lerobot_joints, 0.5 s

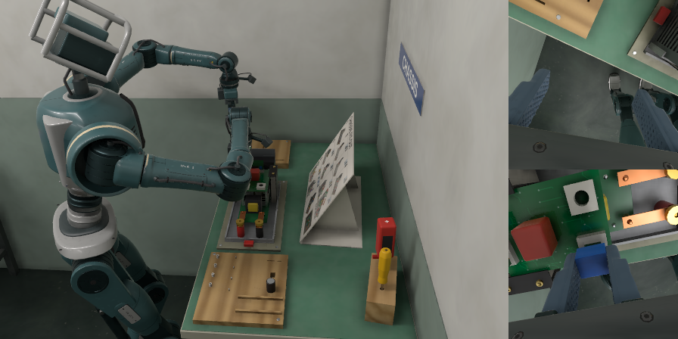R joints 71 13 -75 88 -110 100 96, 460 -10 146, 0 -1 -100, -43 -90 1, 27. L joints 102 49 -105 84 -82 84 -160, 524 298 215, 0 0 -100, -24 -97 0, 84. Torso joints 449. Base. Camera 44 -1335 995, 28 81 -51, 94 -35 -4
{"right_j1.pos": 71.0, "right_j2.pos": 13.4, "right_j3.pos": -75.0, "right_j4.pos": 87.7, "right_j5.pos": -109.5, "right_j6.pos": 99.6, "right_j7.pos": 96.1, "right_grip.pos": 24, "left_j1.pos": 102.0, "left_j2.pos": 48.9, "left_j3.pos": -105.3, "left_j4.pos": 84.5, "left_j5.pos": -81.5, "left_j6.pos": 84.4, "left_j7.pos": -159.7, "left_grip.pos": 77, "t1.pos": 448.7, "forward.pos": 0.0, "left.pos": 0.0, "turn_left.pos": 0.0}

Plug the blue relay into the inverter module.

{"right_j1.pos": 70.1, "right_j2.pos": 13.6, "right_j3.pos": -75.6, "right_j4.pos": 88.3, "right_j5.pos": -110.7, "right_j6.pos": 98.6, "right_j7.pos": 96.9, "right_grip.pos": 0, "left_j1.pos": 102.0, "left_j2.pos": 48.9, "left_j3.pos": -105.3, "left_j4.pos": 84.5, "left_j5.pos": -81.5, "left_j6.pos": 84.4, "left_j7.pos": -159.7, "left_grip.pos": 77, "t1.pos": 448.7, "forward.pos": 0.0, "left.pos": 0.0, "turn_left.pos": 0.0}
